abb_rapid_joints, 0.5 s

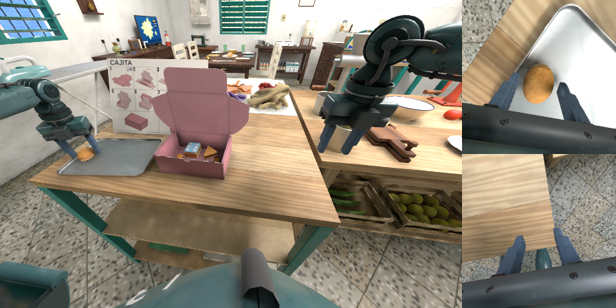R joints 122 45 -105 103 -67 93 -125, 438 -201 962, 1 0 -100, 0 -100 0, 45. L joints 107 68 -112 60 98 -89 20, 471 577 844, -1 0 -100, 49 -87 -1, 60. Torso joints 252. Base. Camera 114 10 1190, 76 9 -64, 12 -99 0
T_ROB_R: MoveAbsJ [121.7,45.2,-105.0,102.7,-67.4,93.0,-124.7], vmax, fine, tool0;
T_ROB_R: g_MoveTo 45.5;
T_ROB_L: MoveAbsJ [107.1,67.9,-111.8,60.2,98.2,-88.6,20.2], vmax, fine, tool0;
T_ROB_L: g_MoveTo 60.5;
Set_torso [252.3];
Set_base [0.0,0.0,0.0];

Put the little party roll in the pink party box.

T_ROB_L: g_MoveTo 53.5;
